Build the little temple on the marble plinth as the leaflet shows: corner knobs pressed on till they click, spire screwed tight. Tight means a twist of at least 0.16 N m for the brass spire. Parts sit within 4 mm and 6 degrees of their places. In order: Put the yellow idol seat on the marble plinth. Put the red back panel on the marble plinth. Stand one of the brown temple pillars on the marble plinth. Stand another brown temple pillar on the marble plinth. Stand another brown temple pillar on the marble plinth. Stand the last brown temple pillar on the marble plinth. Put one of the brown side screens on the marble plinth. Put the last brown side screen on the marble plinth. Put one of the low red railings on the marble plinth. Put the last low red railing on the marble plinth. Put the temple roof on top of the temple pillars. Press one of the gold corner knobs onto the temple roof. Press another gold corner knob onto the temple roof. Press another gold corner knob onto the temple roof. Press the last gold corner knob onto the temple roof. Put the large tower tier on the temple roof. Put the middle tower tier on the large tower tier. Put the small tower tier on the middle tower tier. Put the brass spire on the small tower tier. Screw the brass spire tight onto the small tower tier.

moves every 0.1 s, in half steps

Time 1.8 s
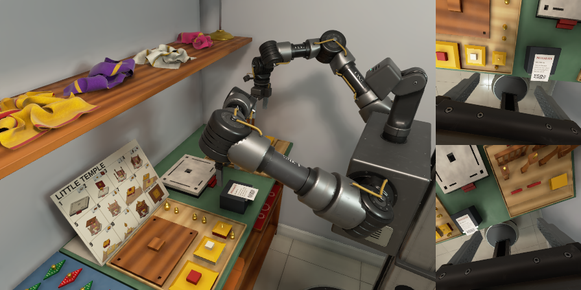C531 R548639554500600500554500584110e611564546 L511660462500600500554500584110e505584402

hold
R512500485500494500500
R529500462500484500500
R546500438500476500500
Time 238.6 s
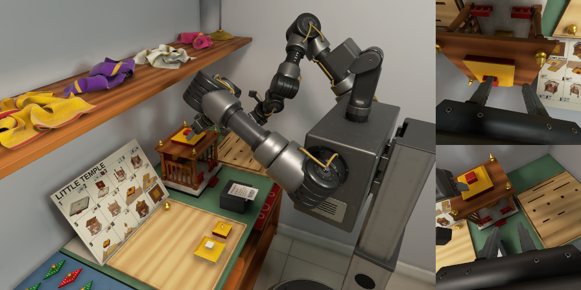C531 R527646528451577541564500577034e580548536 L474653523449576540438500422058e492574448

L510522393502538501500
L513526396501538503494
L516534399501540503500e438520375
L518538400504540501500
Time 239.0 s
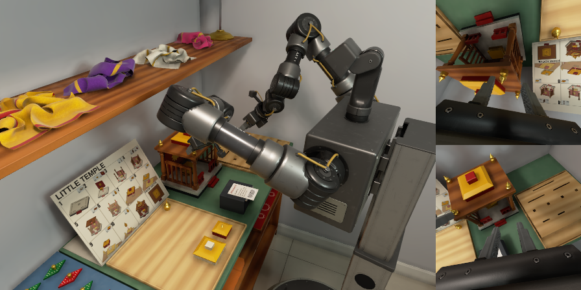C531 R527646528451577541564500577034e580548536 L477659502461575554419499442052e477576422

L524544400504540501500
L527548403504540501500
L528554406502540501500
L525554409504540501500
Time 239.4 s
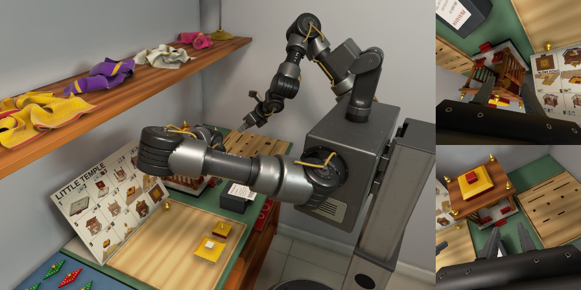C531 R527646528451577541564500577034e580548536 L482667485475573563407499463052e467590394

L523556408504540500500
L519554407504540500500e518584342
L515554407504538500500
L513554407504540500500
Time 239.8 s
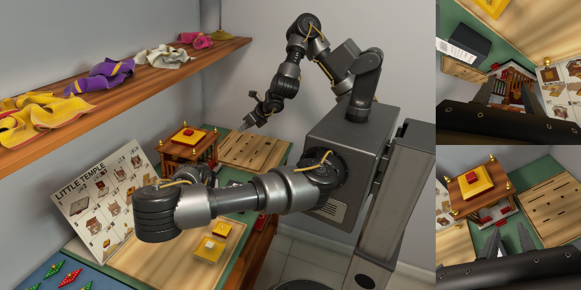C531 R527646528451577541564500577034e580548536 L487680464495571570400500493052e470607362

L509554405504540500500
L508554405504540500500
L508554403504538500500
L509554401504536500500
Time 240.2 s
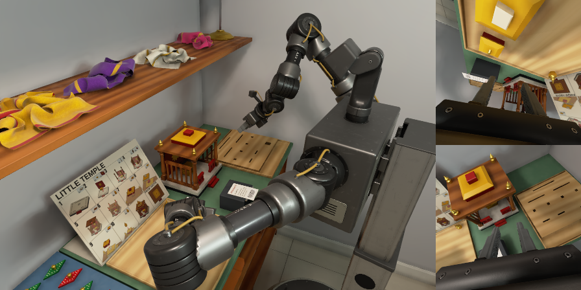C531 R527646528451577541564500577034e580548536 L488690446513569571402500518052e481616339

L509554401503534499500
L508552403503532499500
L508544415503526499500
L506536432501520498500
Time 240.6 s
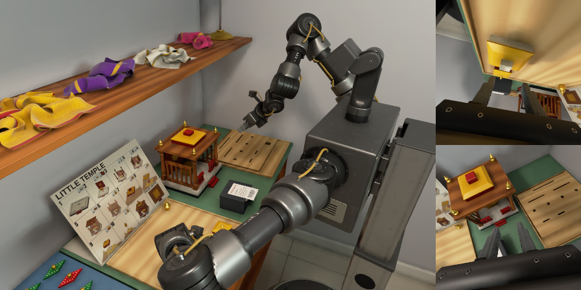C531 R527646528451577541564500577034e580548536 L490701425530567568409500540052e490618329

L504520461
L501508485500504500500
hold
hold
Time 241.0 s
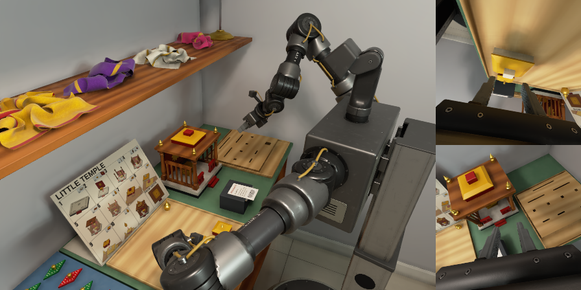C531 R527646528451577541564500577034e580548536 L490703421532567567410500544052e491619328

hold
hold
L509514516
L518528532498498499500
L520536539
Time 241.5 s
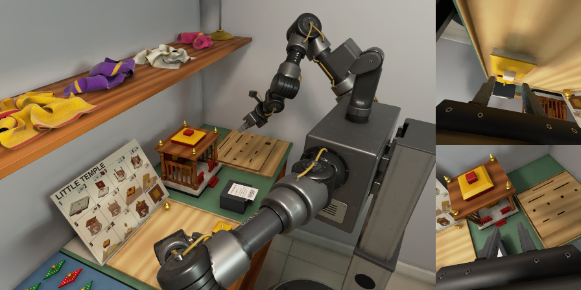C531 R527646528451577541564500577034e580548536 L492705425532567567410500543052e488620331

L517534536
L511520521
hold
hold
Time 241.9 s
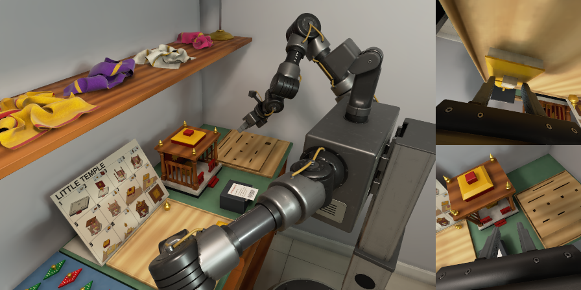C531 R527646528451577541564500577034e580548536 L494710429532567567410500543052e484622336

L500500500500500500460
L500500500500500500460
L500500500500500500460
L500500500500500500462
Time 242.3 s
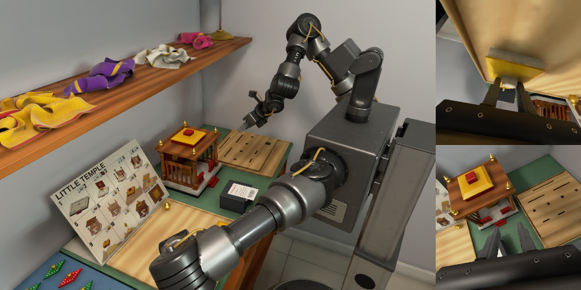C531 R527646528451577541564500577034e580548536 L494710429532567567410500543026e485622335

L500500500
hold
hold
hold
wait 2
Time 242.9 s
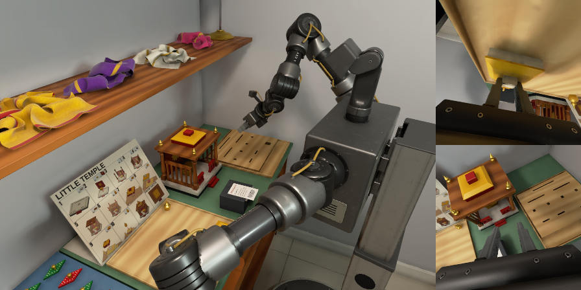C531 R527646528451577541564500577034e580548536 L494710429532567567410500543025e484622336

L499472502500498500500
L497444508500492500500
L493424530500482500500
L487418553500470500500
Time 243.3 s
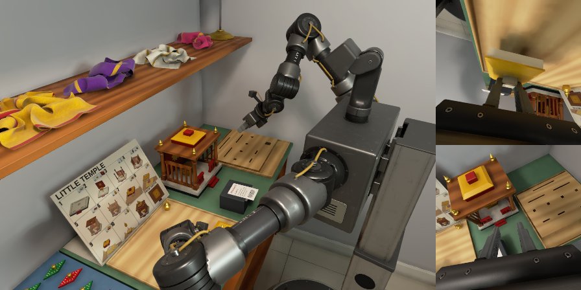C531 R527646528451577541564500577034e580548536 L493699433526567569406500534025e487619332

L482416572500464500500
L480418584502462501500
L477420590502462501500
L477422590500462500500e450468571
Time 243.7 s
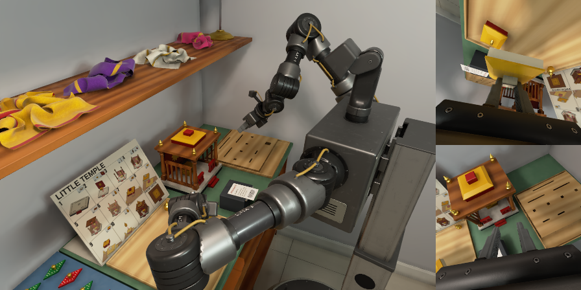C531 R527646528451577541564500577034e580548536 L489682450506567574400500508025e483616338

L479422590500462500500e447460587
L479424592502462501500e444448605
L479426592502462501500
L479424590500462500500
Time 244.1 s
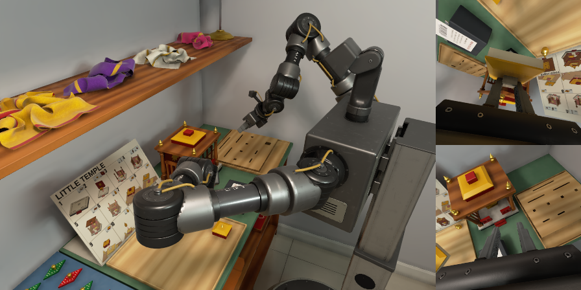C531 R527646528451577541564500577034e580548535 L485669466489567573401500485025e472606358

L479424590500462500500
L480426589500460500500
L481424591500460500500e517374666
L483428592500458500500
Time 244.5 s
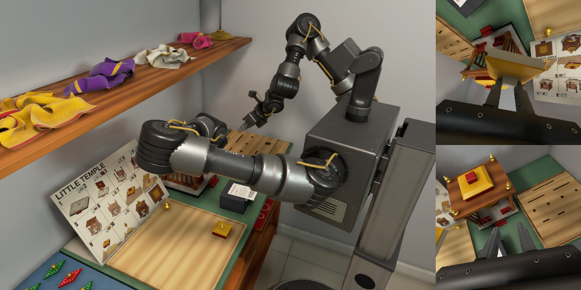C531 R527646528451577541564500576034e580547535 L480651487467567567411501455025e469584389

L484438594500458500500
L483448598500458500500
L479462603500460500500
L476476606500460500500
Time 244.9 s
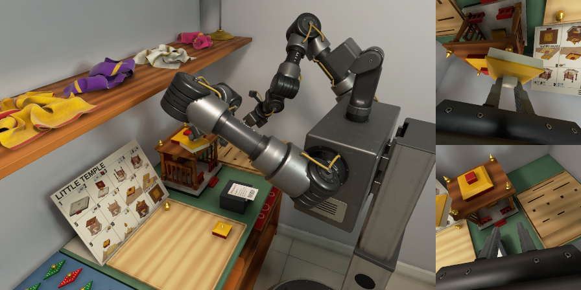C531 R527646528451577541564500577034e580547535 L477642506451567556425501434025e481567421

L475490608500462500500
L474500610500464500500e571514631
L474508610500466500500
L474514605500468500500
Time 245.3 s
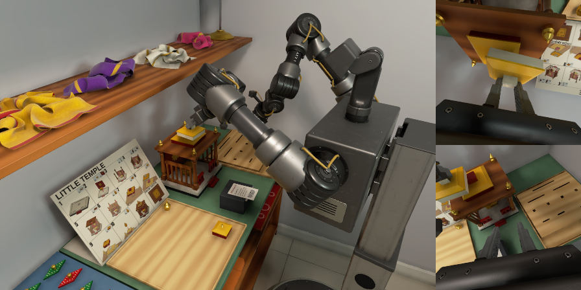C531 R527646528451577541564500577034e580548535 L471642531438567540446501416025e495569447

L477516592500474500500
L479516573500480500500
L485510539
L493506512500496500500
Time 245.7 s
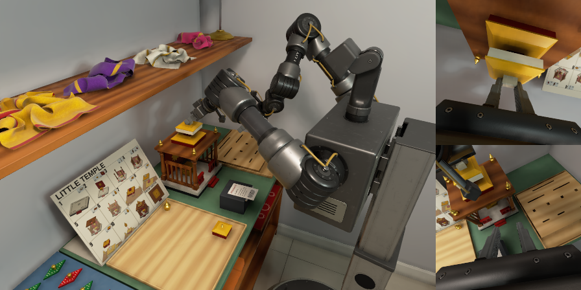C531 R527646529451577541564500577034e580548535 L468644544433567533456500410025e507579464

hold
hold
hold
hold
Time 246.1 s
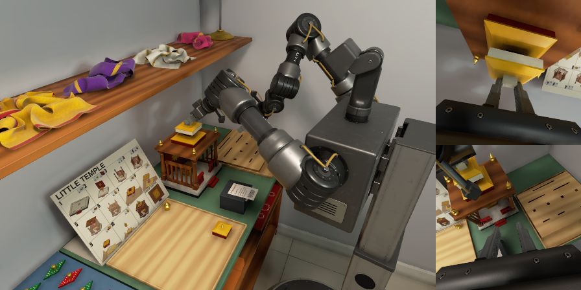C531 R527646528451577541564500577034e580548536 L467644544433567532457500410025e507579464

L499502502
L497506503
L497512501
L498518499
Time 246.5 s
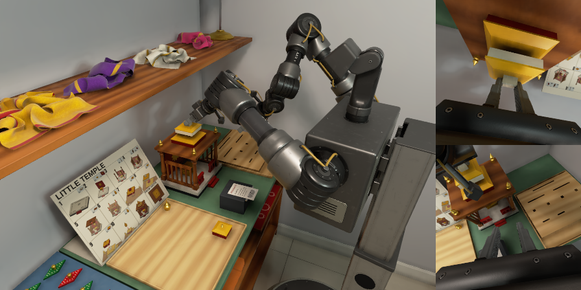C531 R527646528451577541564500577034e580548536 L467646544433567532457500410025e507580465

L500526500
L500528500
L502518501
hold
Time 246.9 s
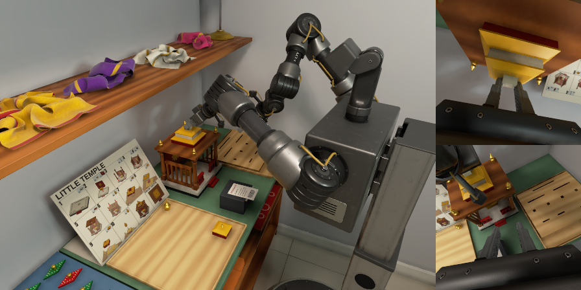C531 R527646528451577541564500577034e580548536 L467651544433567532457500410025e506583466

hold
hold
L500504500500500500523
hold
hold
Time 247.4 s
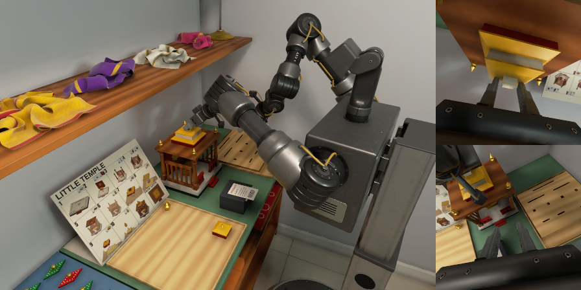C531 R527646528451577541564500577034e580548536 L467651544433567532457500410044e506583466

hold
hold
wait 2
L518482492
L534466483500502500500
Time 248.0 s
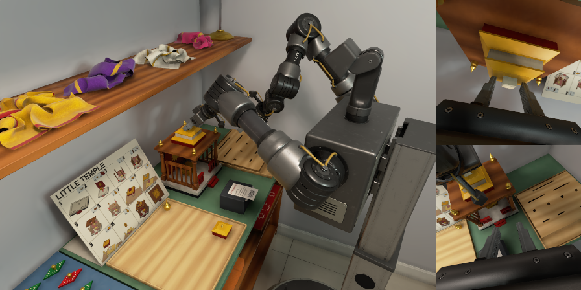C531 R527646528451577541564500577034e580548536 L468650544433567532457500410048e506582465

L539468474500510500500
L536482466500518500500
L534502449498528499500e456462441
L536516432498536499500
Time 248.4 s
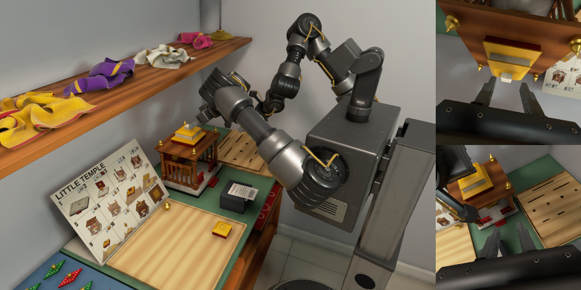C531 R527646528451577541564500577034e580548536 L476646537437567540446500416048e501574457

L541528419500538500500
L543534412500538500500
L542536409501540498500
L540540408499540497534
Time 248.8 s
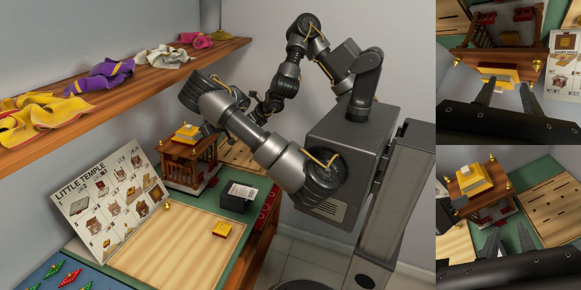C531 R527646528451577541564500577034e580548536 L484652519450566556425500434048e487572440

L538546409498540499500
L536552409498540499500
L531556411500540500500
L526560414501538498500e433596364
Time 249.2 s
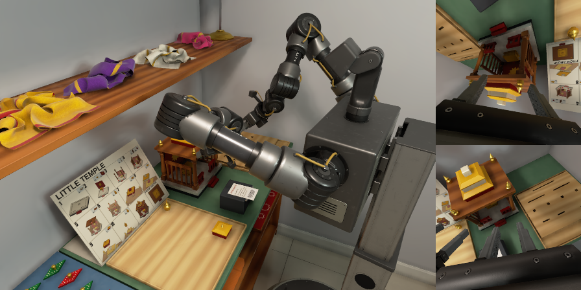C531 R527646528451577541564500577034e580548536 L492662501468567567410499457082e473583418

L521564414501538498500
L519568415500540500500
L518572417500540500500
L518572417500540500500
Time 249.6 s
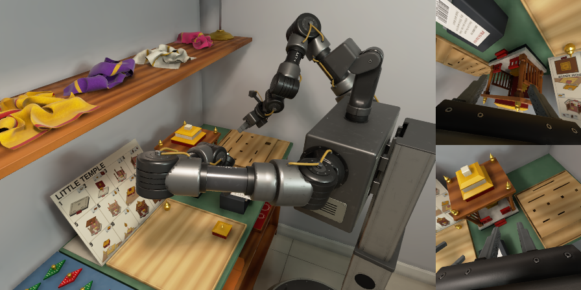C531 R527646528451577541564500577034e580548536 L496676484487567573402500483082e465607386

L517572419501540498500
L516576416501540498500e534568368
L514576416502540501500e538546391
L514576416502540501500
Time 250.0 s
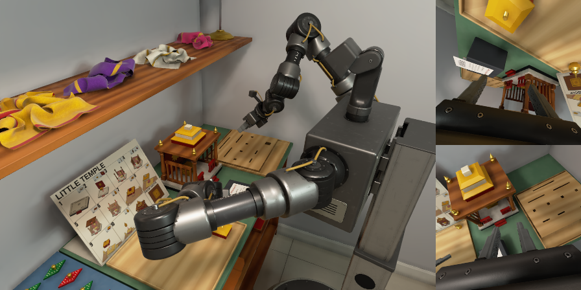C531 R527646528451577541564500577034e580547536 L499690467508567574401500511082e471622360

L513574418500540500500
L513572419501538498500
L511562429500534500500
L510550444500526500500
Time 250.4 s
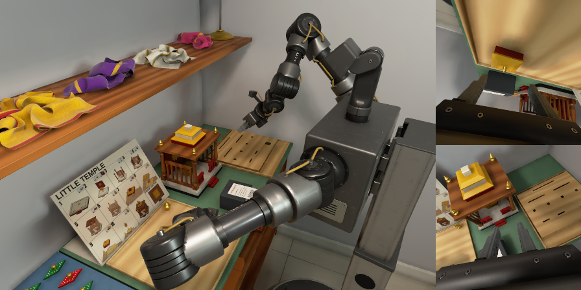C531 R527646528451577541564500577034e580548536 L502705450527567570407500537082e477626348

L505528468500516500500
hold
hold
hold
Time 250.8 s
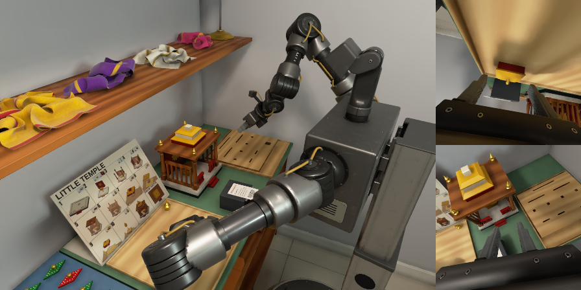C531 R527646528451577541564500577034e580548536 L503709446532566568410499543082e478627347

hold
L507516515498500499500
L516530532
L520538539
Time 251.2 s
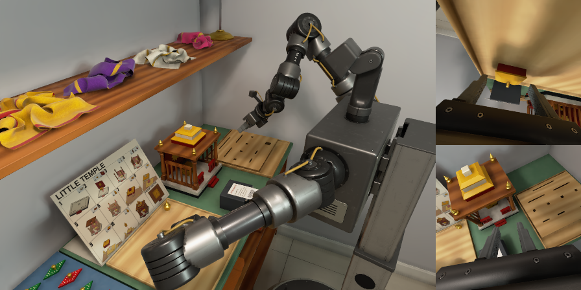C531 R527646528451577541564500577034e580548535 L504712449532567567410500543082e476629351

L517534536
L509520521
L505506508
hold
